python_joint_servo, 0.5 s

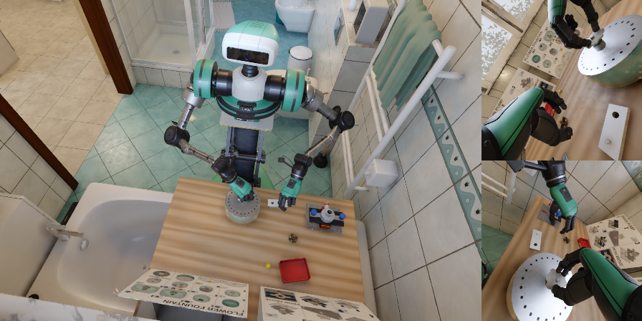R joints 48 23 -52 102 59 -73 -14, 449 40 132, 1 1 -100, 33 95 1, 23, tips 15 27 124, 23 65 125, 6 66 125, -10 40 65, -21 39 59. L joints -3 62 -13 129 30 -47 13, 448 241 104, 32 13 -94, -83 52 -21, 36, tips 15 -21 125, 24 -72 126, 6 -72 126, -10 -40 66, -21 -39 60. Torso joints 297. Base. Camera 1046 75 1220, -59 -6 -81, -14 99 3
right.servo_j([0.845, 0.407, -0.904, 1.776, 1.029, -1.280, -0.245])
right.gripper.move(0.023)
right.move_thumb(0.015, 0.027, 0.124)
right.move_index(0.023, 0.065, 0.125)
right.move_middle(0.006, 0.066, 0.125)
right.move_ring(-0.010, 0.040, 0.065)
right.move_little(-0.021, 0.039, 0.059)
left.servo_j([-0.053, 1.075, -0.232, 2.251, 0.519, -0.820, 0.231])
left.gripper.move(0.036)
left.move_thumb(0.015, -0.021, 0.125)
left.move_index(0.024, -0.072, 0.126)
left.move_middle(0.006, -0.072, 0.126)
left.move_ring(-0.010, -0.040, 0.066)
left.move_little(-0.021, -0.039, 0.060)
torso.move(0.297)
base.move(0.000, 0.000, 0.000)

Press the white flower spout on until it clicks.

right.servo_j([0.863, 0.408, -0.895, 1.794, 1.040, -1.315, -0.226])
right.gripper.move(0.027)
right.move_thumb(0.015, 0.025, 0.124)
right.move_index(0.024, 0.070, 0.125)
right.move_middle(0.006, 0.070, 0.125)
left.servo_j([-0.056, 1.077, -0.227, 2.257, 0.519, -0.822, 0.234])
left.gripper.move(0.037)
